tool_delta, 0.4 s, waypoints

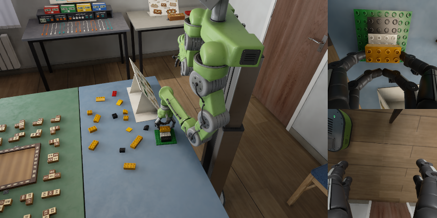R 168 954 1621, 0 100 0, -39 0 92, 126, tips 18 -74 147, 18 74 147, -18 74 147, -18 -74 147. L 29 1011 1025, -1 100 -1, -99 -1 -14, 57, tips 19 37 146, 18 -36 146, -18 -6 139, -18 7 140. Base. Camera 1074, 2 65 76, 100 -2 0

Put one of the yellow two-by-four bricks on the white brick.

R500500500i500500500m500500500r500500500 L508499504501499501485t500476494i500536489m500503499r500497499 B500500500
